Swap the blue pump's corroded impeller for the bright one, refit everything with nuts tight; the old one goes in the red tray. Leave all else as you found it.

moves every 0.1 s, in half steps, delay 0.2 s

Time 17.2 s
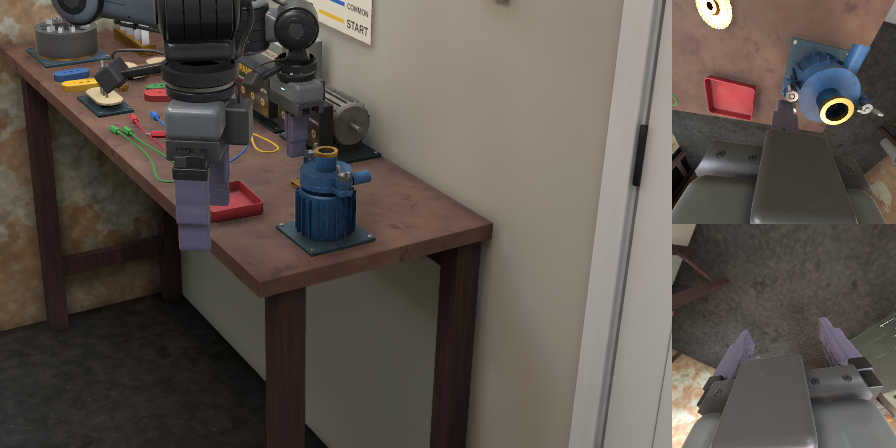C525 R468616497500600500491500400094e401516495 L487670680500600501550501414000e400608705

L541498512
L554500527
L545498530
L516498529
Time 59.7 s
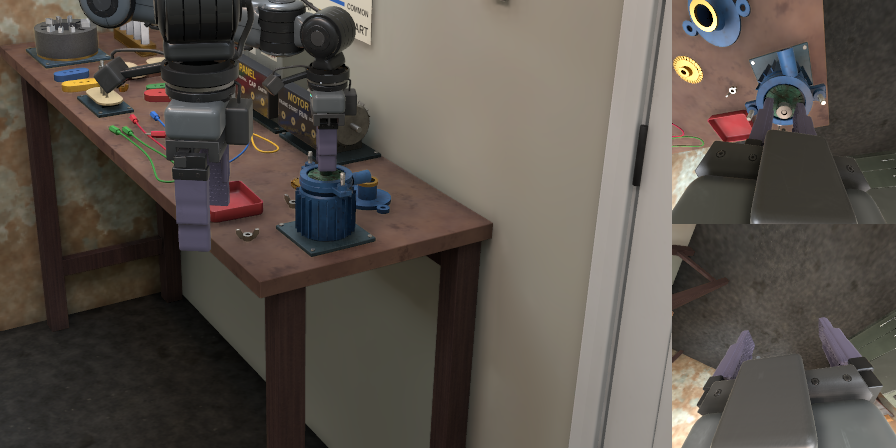C525 R468615496500600500491500400094e401516495 L498670671500600500497500400030e413608700

L500500500499608502500
L501500498499608502500
L501498498500610500500e530498499
L499500502500610500500
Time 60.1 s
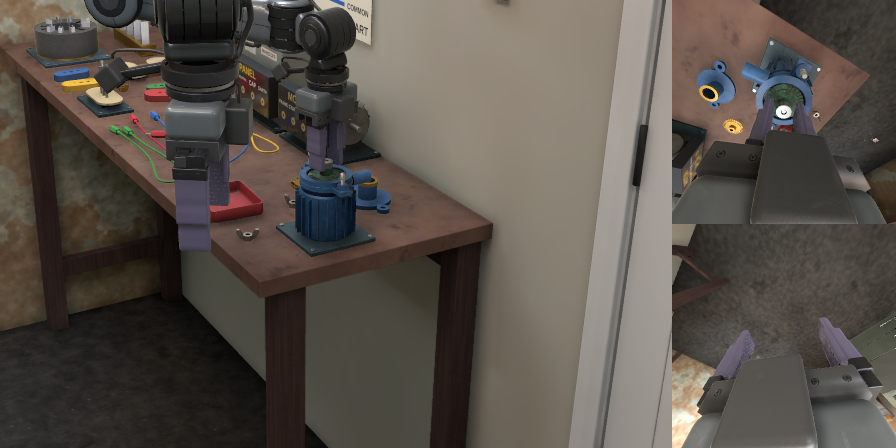C525 R468615496500600500491500400094e401516495 L498670671500600500423500436030e415608700

L502500501500608500500
L498500499500608500500
L500500500500610500500e520496502
L500500500502602501500e507498497
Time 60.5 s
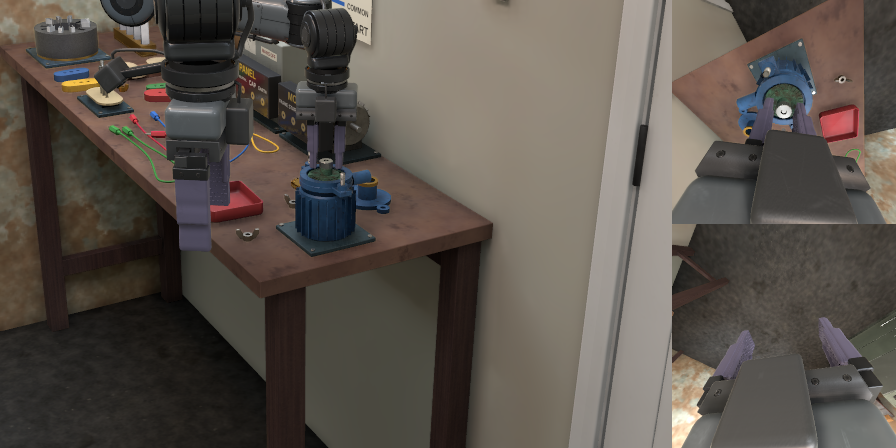C525 R468615496500600500491500400094e401516495 L498670671500600500404500526030e423607701

L498500499502562501500
L498500499499520502500
hold
hold
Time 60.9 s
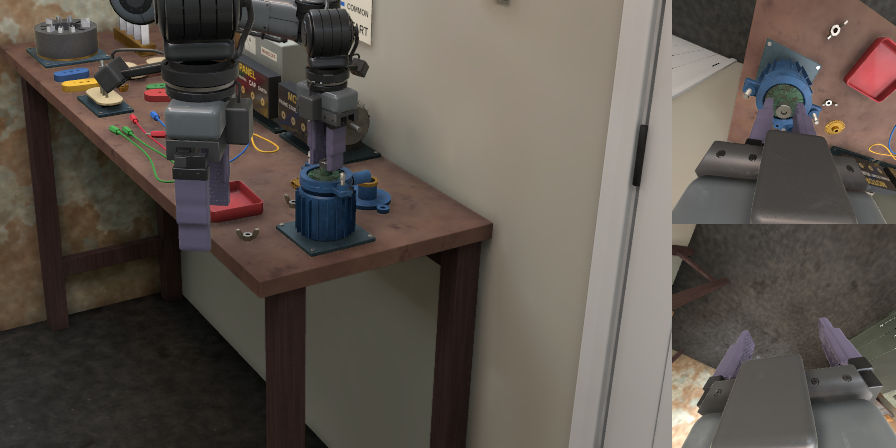C525 R468615496500600500491500400094e401516495 L498670671500600500435500576030e425606700

L500500500500500500470
hold
hold
hold
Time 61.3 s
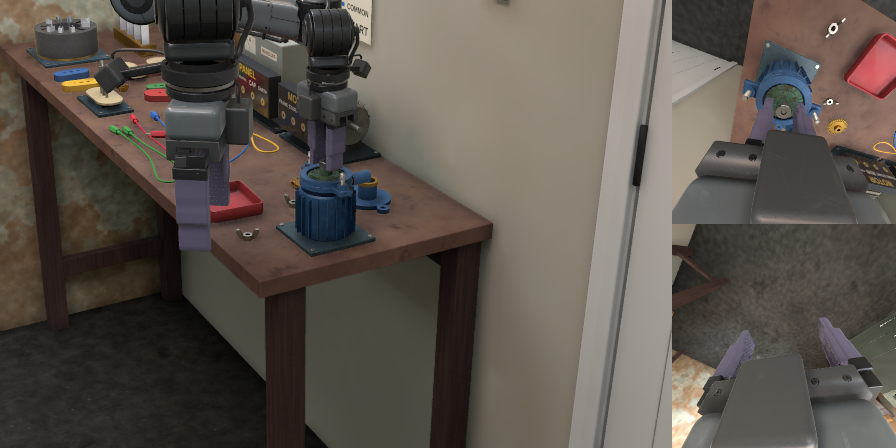C525 R468615496500600500491500400094e401516495 L498670671500600500435500576030e425606700

hold
hold
L500500500501492498500
L500500500501452498500
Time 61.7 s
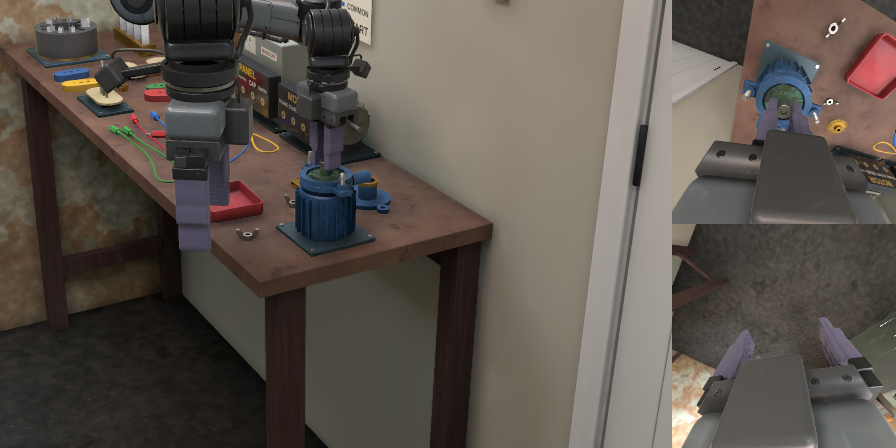C525 R468615496500600500491500400094e401516495 L498670671500600500435500576020e425606700

L500500500501410498500
L500500500501394498500
L500500500500390500500
L500500500500388500500
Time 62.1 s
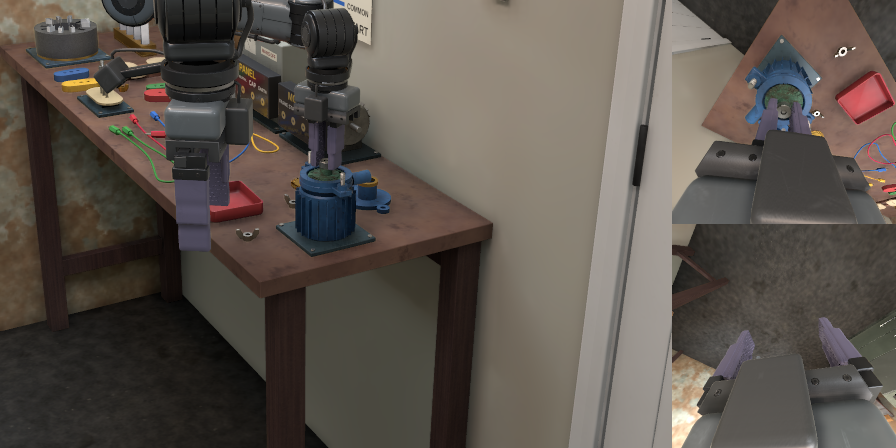C525 R468616496500600500491500400094e401516495 L498670671500600500405500530020e420607699

L500500500501388498500
L500500500501390498500
L500500500500390500500
L500500500500390500500
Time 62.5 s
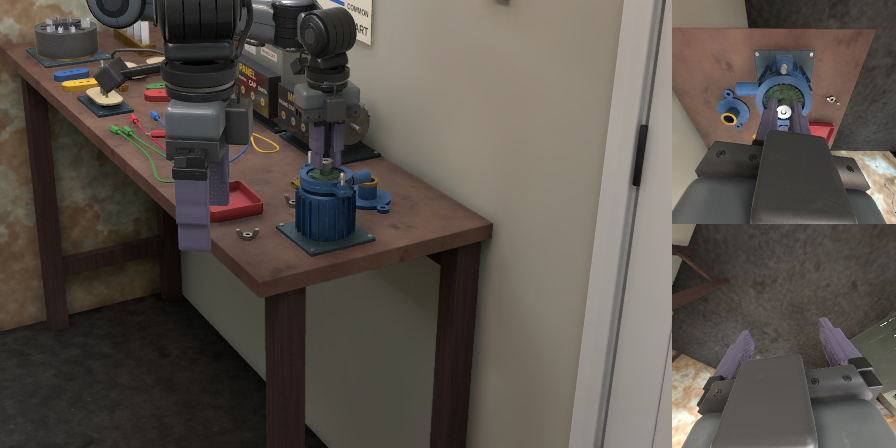C525 R468616496500600500491500400094e401516495 L498670671500600500410500457020e416608699

L500500500500390500500
L500500500502390501500
L500500500502390501500
L500500500502390501500
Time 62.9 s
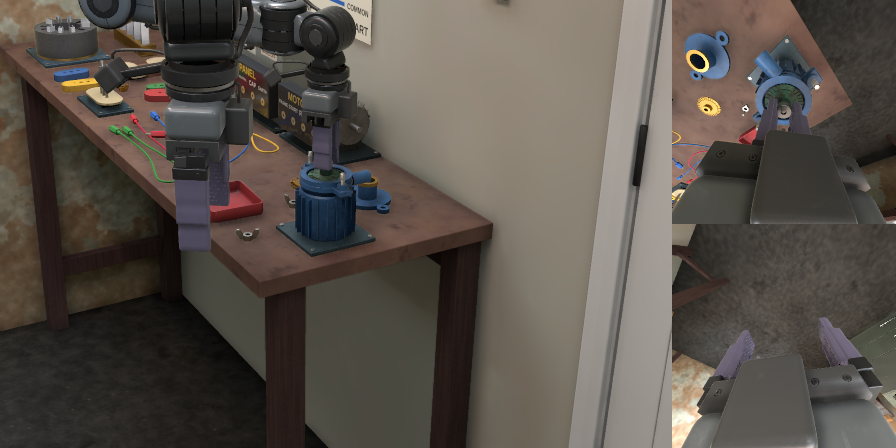C525 R468615496500600500491500400094e401516495 L498670671500600500473500404020e413608699

L500500500502392501500
L500500500502392501500
L500500500502390501500
L500500500500390500500
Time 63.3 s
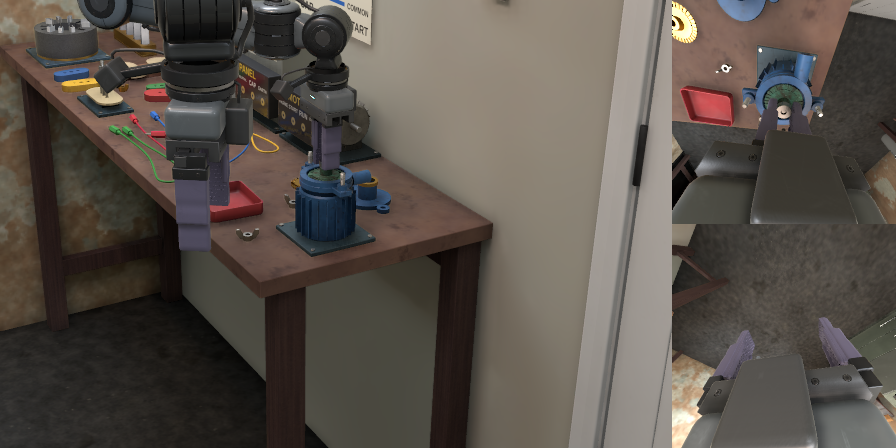C525 R468615496500600500491500400094e401516495 L498670671500600500554500416020e413608699

L500500500500390500500
L500500500500392500500
L500500500500392500500
L500500500500390500500
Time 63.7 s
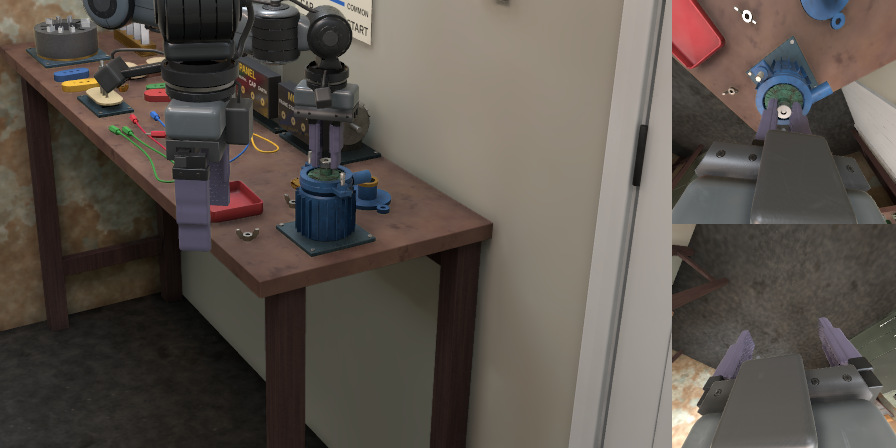C525 R468615496500600500491500400094e401516495 L498670671501600500600499496020e415608698

L500500500500390500500
L500500500500390500500
L500500500500390500500
L500500500500392500500e511496485
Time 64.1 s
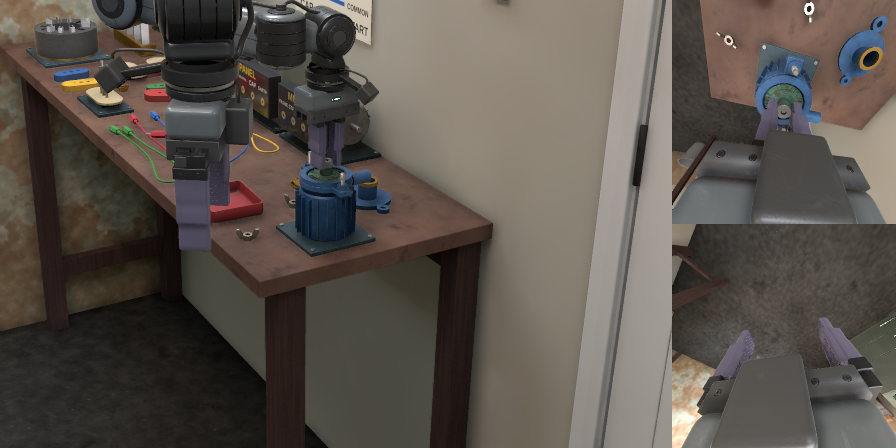C525 R468615496500600500491500400094e401516495 L498670671500600500569500573020e420607694

L500500500500398500510e501498496
L500500500500436500500
hold
hold
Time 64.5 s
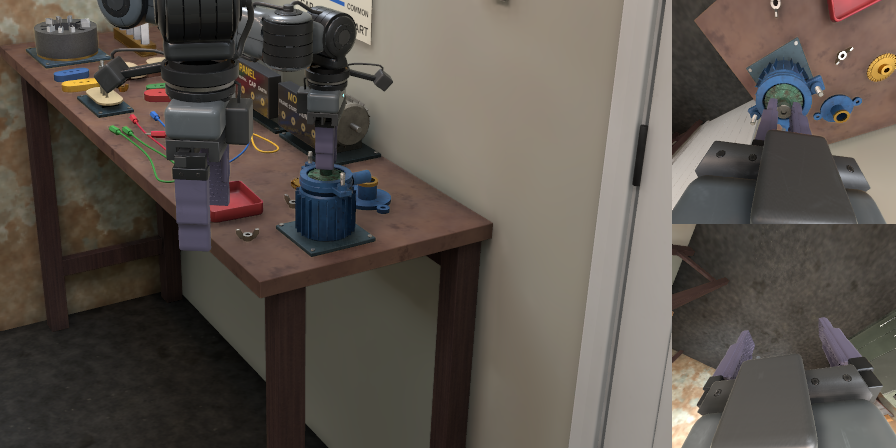C525 R468615496500600500491500400094e401516495 L498670671500600500509500600020e422606692

L500500500500508500500
L500500500500548500500
L500500500500590500500
L500500500500606500500
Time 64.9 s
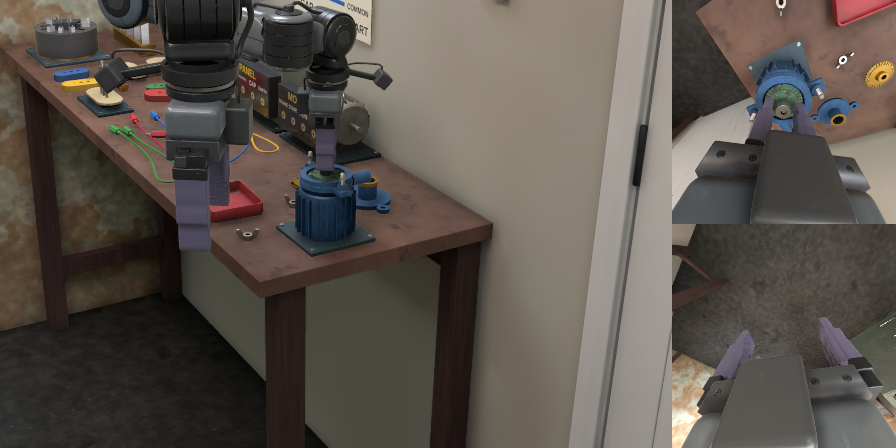C525 R468615496500600500491500400094e401516495 L498670671500600500513500599030e422606692

L502500501500610500500
L500500500497610500500
L500500500497608500500
L500500500500608500500
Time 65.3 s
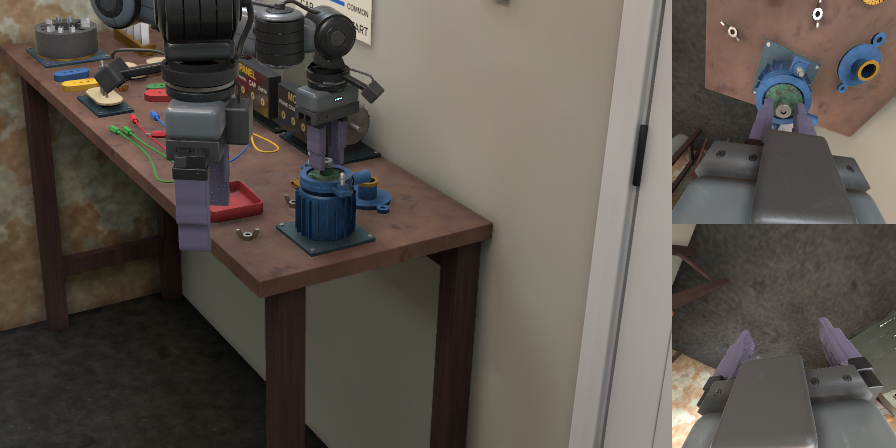C525 R468615496500600500491500400094e401516495 L499670671500600501581500558030e418607696

L500500500500610500500
L499500502500610500500
L500500500500608500500
L500500500500608500500
